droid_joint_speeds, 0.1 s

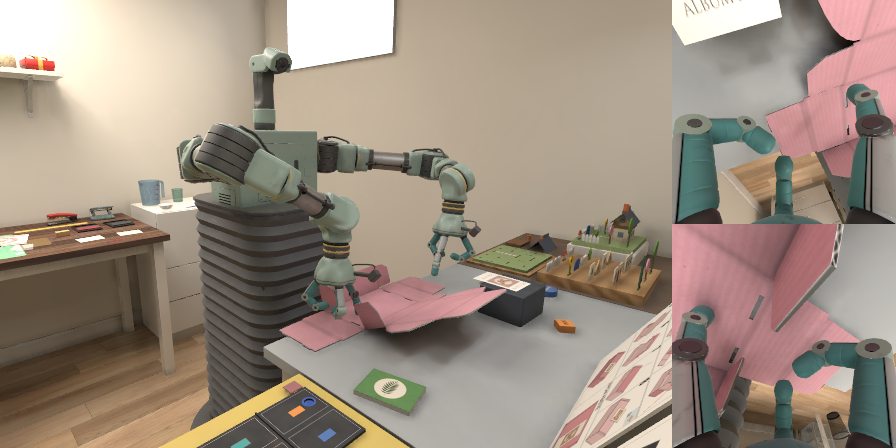R joints 99 21 -122 112 -117 76 -22, 426 -104 819, 2 -9 -100, 2 -100 9, 68, tips 0 -88 144, 16 9 109, -17 9 108. L joints 83 53 -89 103 -120 96 -57, 486 267 876, 1 -13 -99, 22 -97 13, 64, tips 0 83 146, 17 -9 108, -16 -9 108. Torso joints 336. Base. Camera 1034 -678 1236, -70 67 -22, 69 72 1

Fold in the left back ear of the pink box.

[0.00, 0.00, 0.00, 0.01, 0.00, 0.00, 0.01, 0.63, 0.000, 0.000, 0.000, 0.000, 0.000, 0.000, 0.000, 0.000, 0.000, -0.38, -0.15, 0.10, -0.56, 0.20, -0.40, -0.23, 0.55, 0.000, 0.000, 0.000, 0.000, 0.000, 0.000, 0.000, 0.000, 0.000, 0.000, 0.000, 0.000, 0.00]
